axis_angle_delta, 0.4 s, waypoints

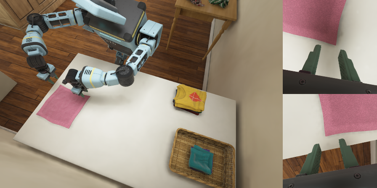R 552 -271 100, -1 0 -100, 99 13 -1, 37. L 532 -24 83, 0 0 -100, -99 -12 0, 36. Base. Camera 776 510 969, -43 -17 -88, -45 89 5

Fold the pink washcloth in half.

right position: 0.9 0.4 -4.7; rotation: 0.97 -0.25 0.00 0.5
left position: 0.5 -0.6 -3.0; rotation: -0.32 -0.94 -0.13 0.1
